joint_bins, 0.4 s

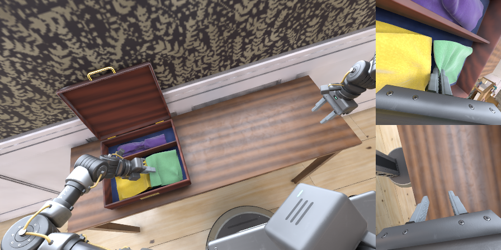R joints 126 64 -123 118 -68 24 55, 435 -368 136, 0 30 -95, 100 -1 0, 49. L joints 104 66 -124 105 -45 28 -47, 461 351 34, -1 -58 -82, 1 -82 58, 3. Torso joints 608. Base. Camera 128 145 883, 51 -1 -86, -26 -95 -15

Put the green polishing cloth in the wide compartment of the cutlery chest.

128 128 128 128 128 128 128 113 128 128 128 128 128 128 128 19 128 128 128 128
